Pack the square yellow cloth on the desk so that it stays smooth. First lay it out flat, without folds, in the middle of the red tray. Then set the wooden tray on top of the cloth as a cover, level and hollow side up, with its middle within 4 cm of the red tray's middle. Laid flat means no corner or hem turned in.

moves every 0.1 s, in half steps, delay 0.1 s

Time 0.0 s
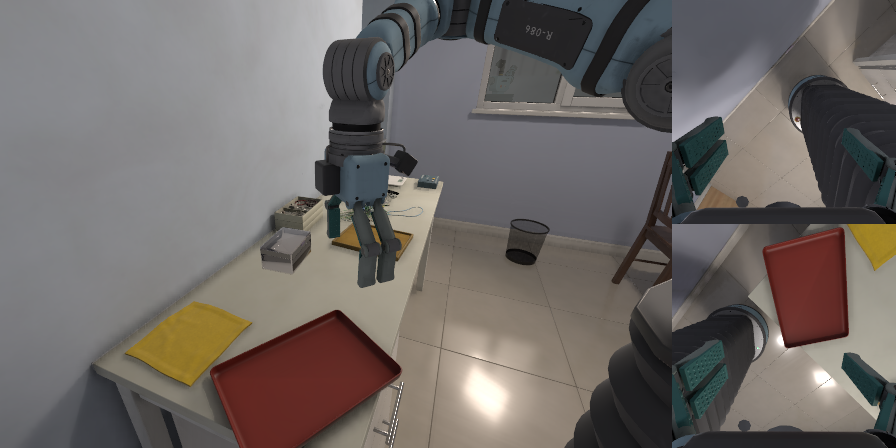C525 R506555344500600500461500592120e542473385 L583555192500600500461500592120e615450174

hold
R495498502499500502500
R471492508499496511500
R432480519497490523500
R391464539496486538500
R361448562501484552500
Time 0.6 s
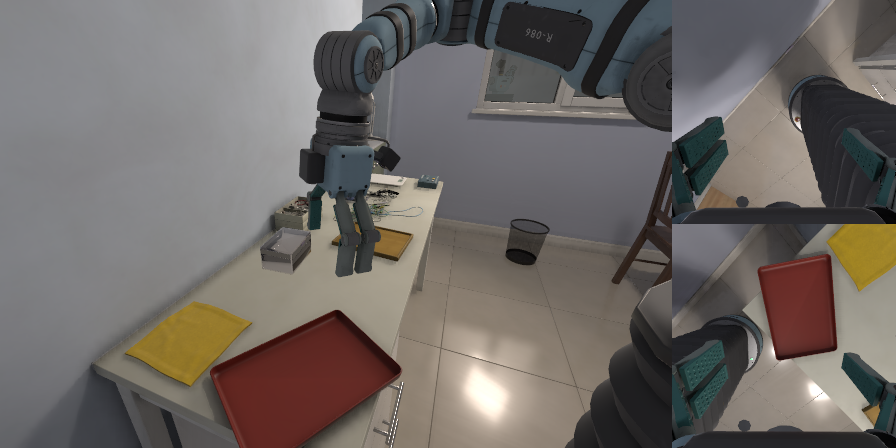C525 R495552347488599498456497590120e544475387 L583556192500600500461500592120e615450174

R345434590508486560500
R346430619516490562500e509598522
R357438641525494557500e498618508
R381464646533500546500e479620485
R404498633537502530500
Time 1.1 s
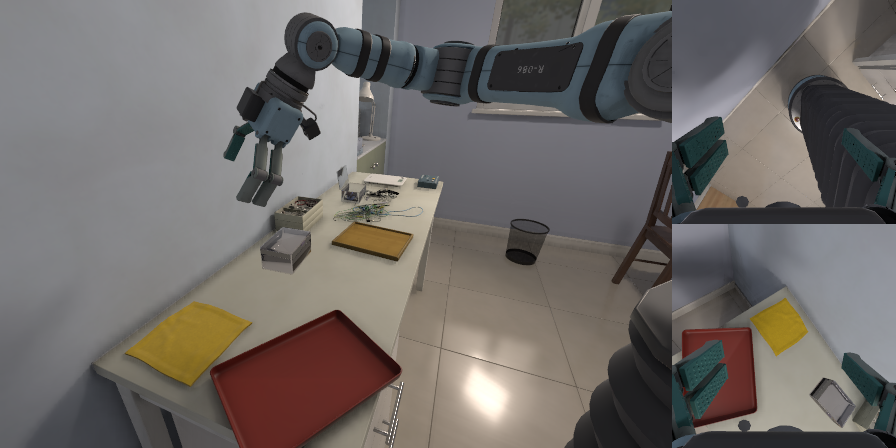C525 R457535378443582503454466582120e547497393 L583555192500600500461500592120e616451174

R423536602537500512500
R440562557536494496500
R452574507533486483500
R459574466531478473500
R467560436530472472500
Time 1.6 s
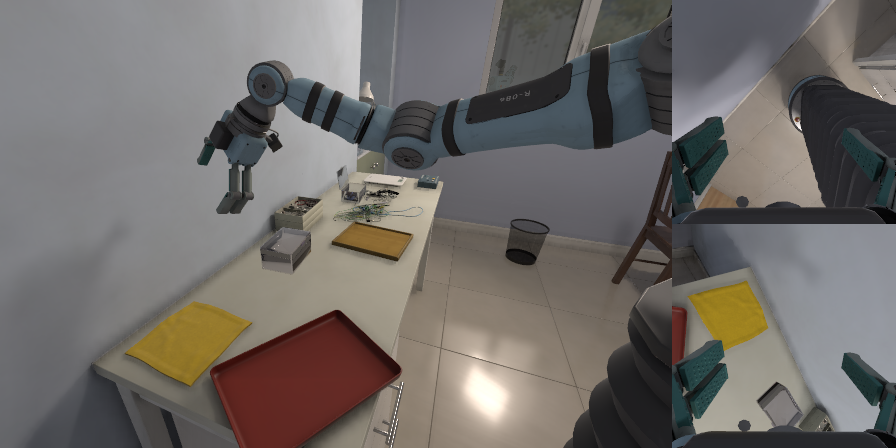C525 R440549394444581517443447563120e531519375 L583555192500600500461500592120e615450174

R476540423524468474500
R482524426518470478500
R489512443513478484500
R494504468508488493500
hold
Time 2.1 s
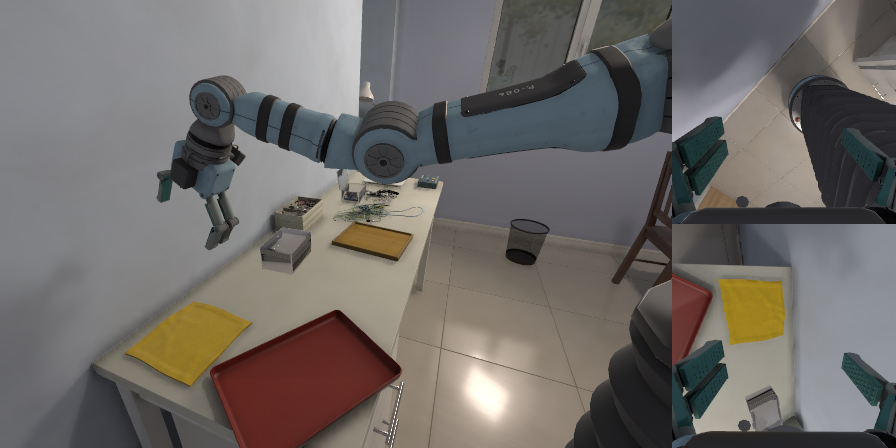C525 R434558377457588519420453537120e518518355 L583556192500600500461500592120e615450174

hold
hold
hold
hold
R501506498e498504499 L501506498e501506498
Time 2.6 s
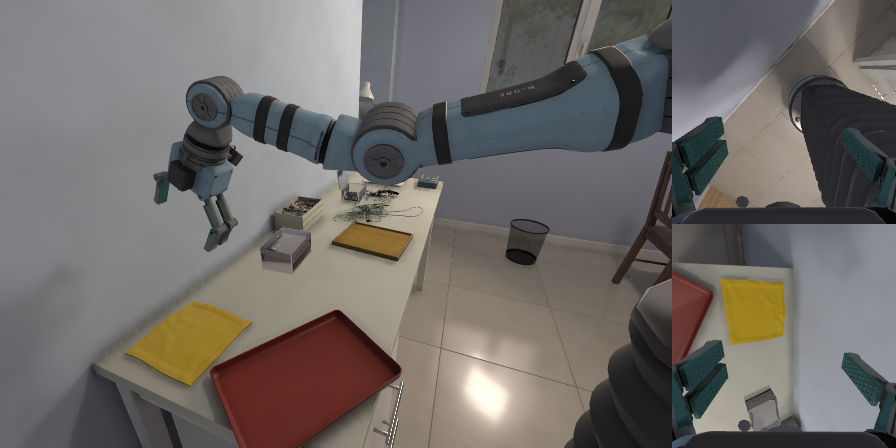C525 R434558376457588519419453536120e517518354 L583555192500600500461500592120e615450174

R500516500e498514499 L500516500e501518498
R500526500e498526499 L500526500e502528501
R500536500e500536500 L502536501e502536501
R500542500e500540500 L500544500e496542500
R500548500e500542500 L500550500e492546498
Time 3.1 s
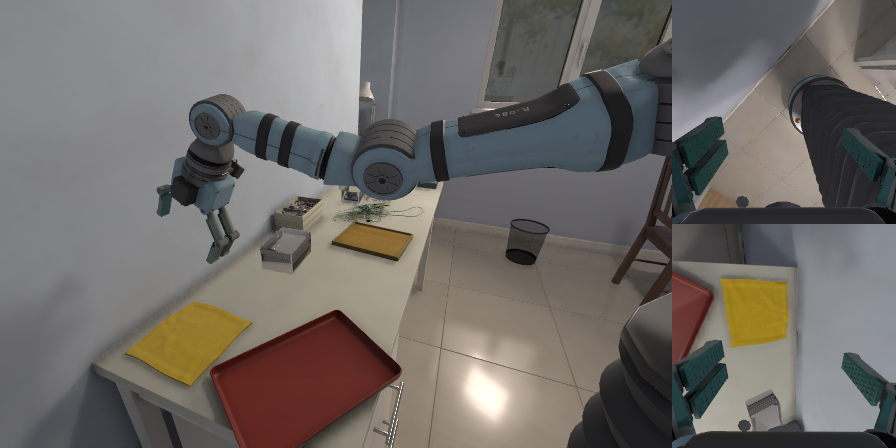C525 R434565376457588519419453536120e517524354 L583563192500600500461500592120e615456174

R500544500e500540500 L500544500e497542501
R500536500e500538500 L500536500e502538501
R502536501e500538500 L502536501e502538501
R502536501e500536500 L502536501e502536501
R500538500e500538500 L500538500e499538502
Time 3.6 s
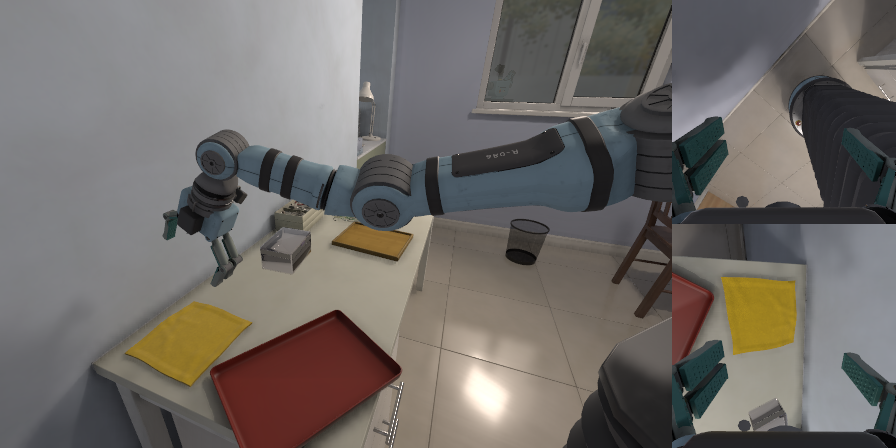C525 R434577376457588519419453536120e517535354 L583575192500600500461500592120e614467174

R500536500e498536499 L500536500e502538501
R501536498e500538500 L500536500e502538501
R501534498e500536500 L500536500e502536501
R500538500e500536500 L500540500e497538501
R500538500e500536500 L500538500e500538500
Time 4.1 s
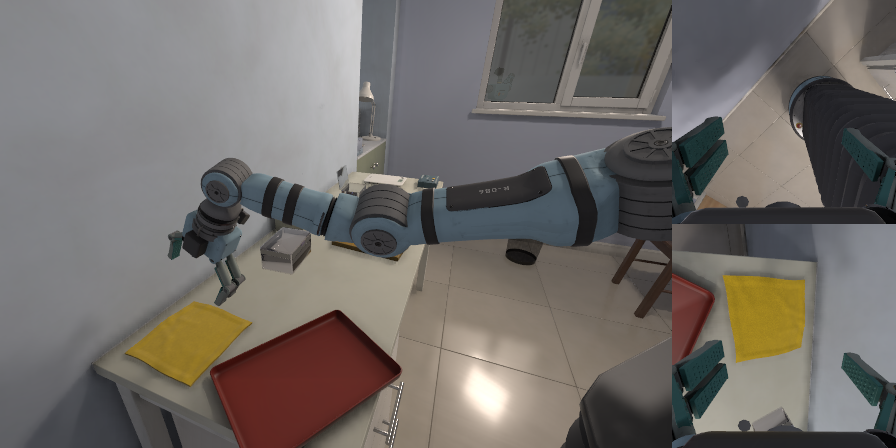C525 R434587376457588519419453536120e517546354 L583585192500600500461500592120e614478174

R500536500e500536500 L500534500e504536502
R500536500e500536500 L500536500e502538501
R502536501e500536500 L502538501e500538500
R502538501e500536500 L502538501e500538500
R500536500e500536500 L500536500e500538500
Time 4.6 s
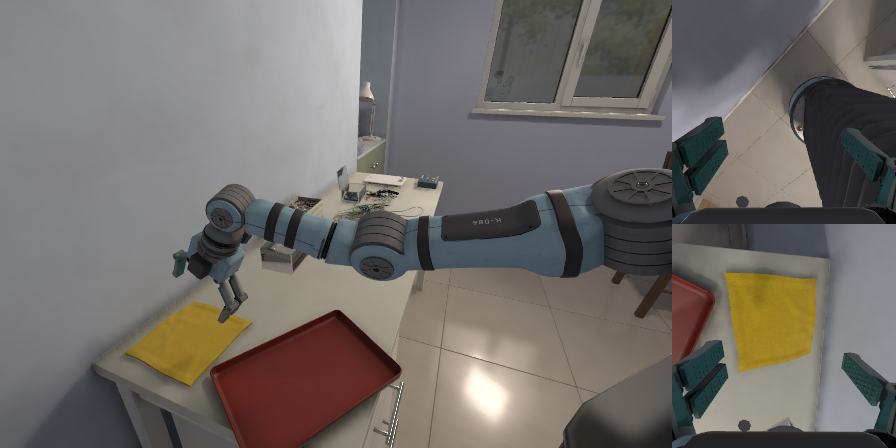C525 R434598376457588519419453536120e517556354 L583595192500600500461500592120e614488174

R500534500e498536499 L500534500e502536501
R500536500e500536500 L500536500e502538501
R500538500e500536500 L500538500e500538500
R501538498e500538500 L500538500e500538500
R501530498e500536500 L500530500e505534503
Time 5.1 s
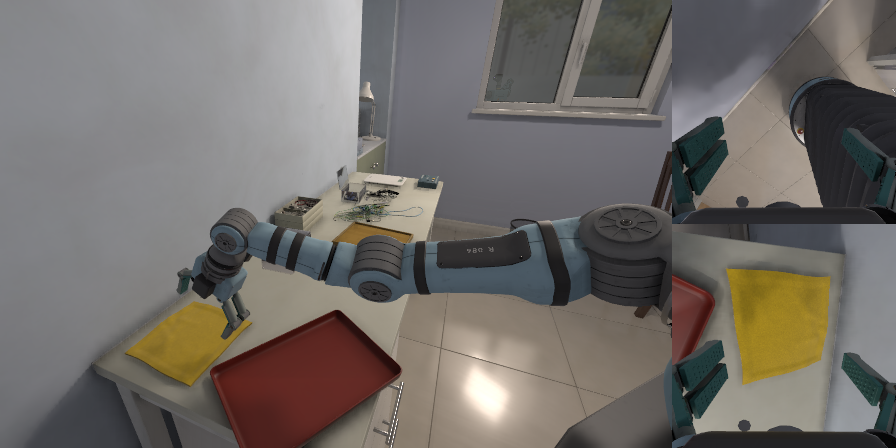C525 R434608376457588519419453536120e517566354 L583606192500600500461500592120e614499174

R500518500e497528501 L500520500e511526505
R502510501 Le507516504
hold
hold
R500502500
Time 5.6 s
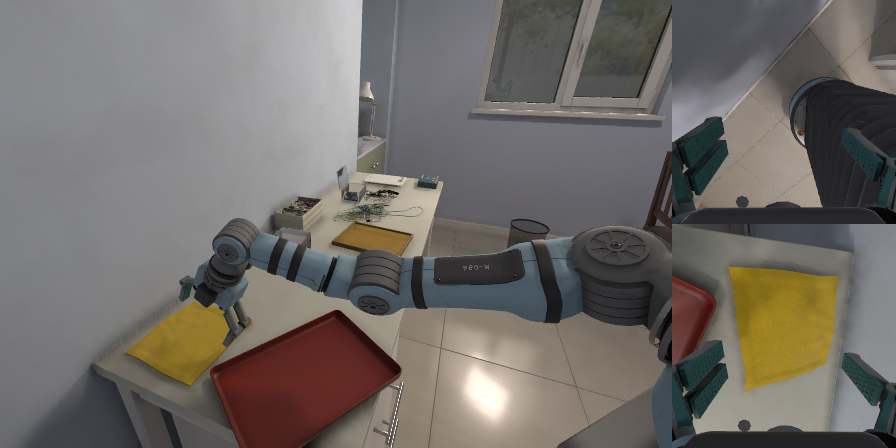C525 R434611376457588519420453536120e517573354 L583609192500600500461500592120e616504175

L500502500
R500502500500500500460
R500508500500500500460
R502518501500498500460
R502524501500498500460
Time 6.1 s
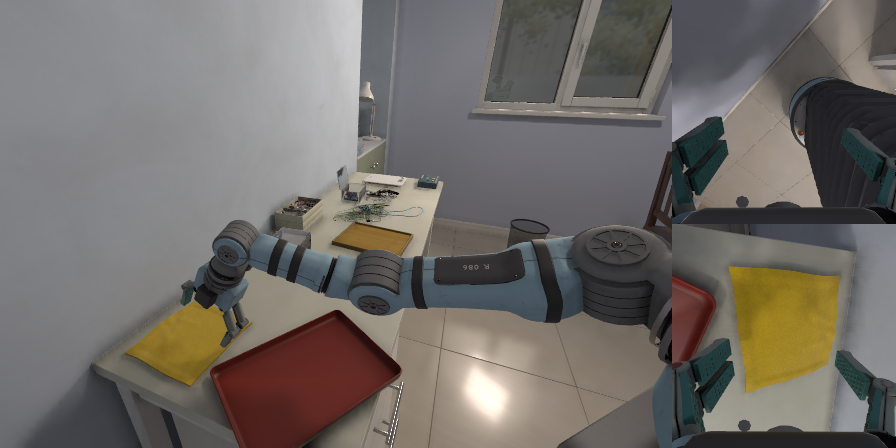C525 R434613376457588519419453536101e517573354 L583609192500600500461500592120e615504174

R499524502499500502460
R500524500501500503475
R502524501
R502522501
R500520500
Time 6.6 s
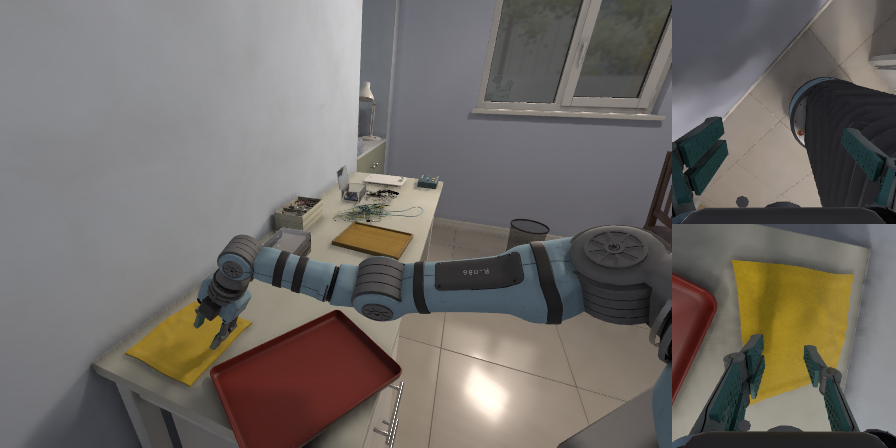C525 R434620376456588519420452535046e519576354 L583609192500600500461500592120e615504174

R506514496
R517506493
R522500491
R525500490
R508502497500498500500
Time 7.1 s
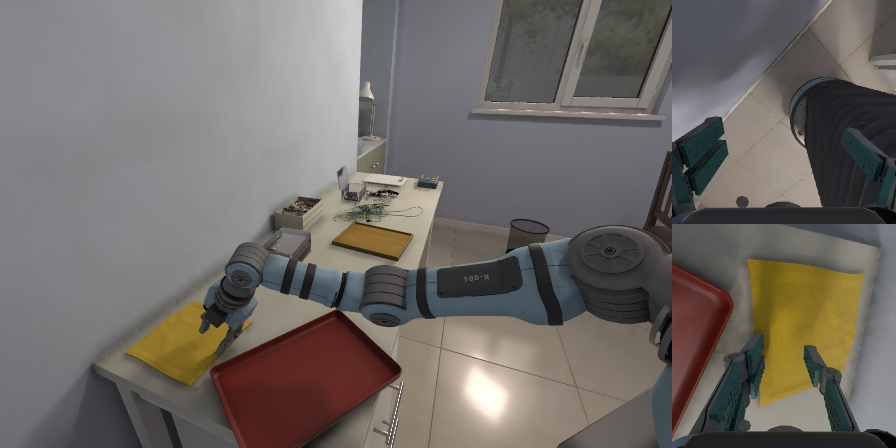C525 R438622375455587520420451535046e522581357 L583609192500600500461500592120e615504174

R480500508499498502500
R467500512501500503500
R463498515503500504500
R475496510
R492496503501500503500
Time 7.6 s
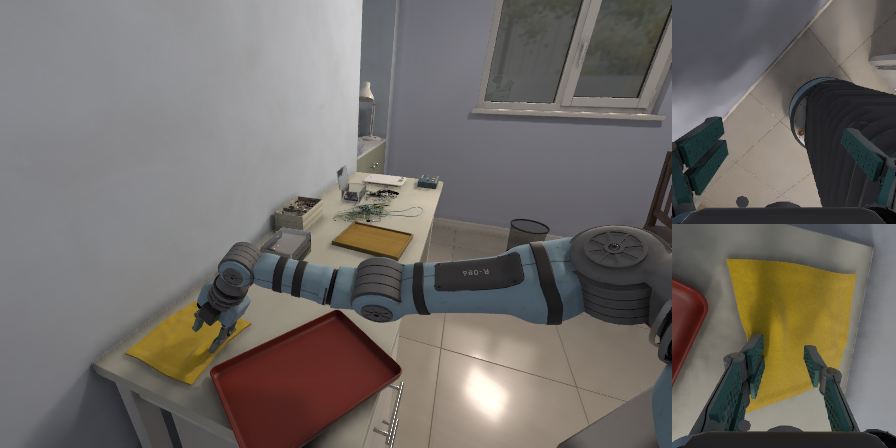C525 R432622377454587520420450534046e518576354 L583609192500600500461500592120e615504174

hold
hold
R504502496500502500500
R509502491499504497500
R511506492
